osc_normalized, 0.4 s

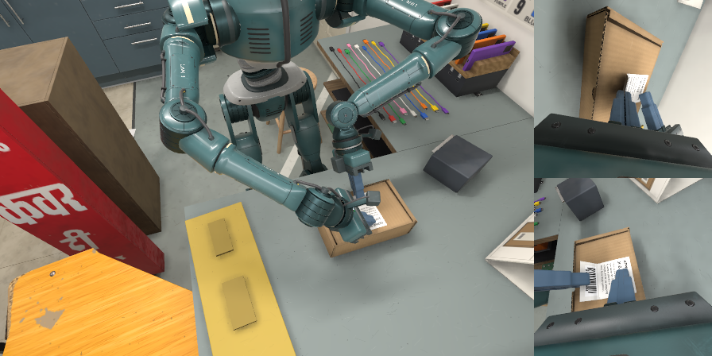R 573 35 94, 5 71 -70, 100 -7 -1, 0. L 503 50 97, 62 2 -78, 78 -6 62, 1. Base. Camera 801 -260 724, -57 15 -81, 34 94 -7

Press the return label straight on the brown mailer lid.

[-0.002, 0.002, -0.049, 0.000, 0.000, 0.000, 0.99, -0.057, 0.023, 0.088, 0.005, 0.009, 0.003, 0.75, 0.000, 0.000, 0.000]
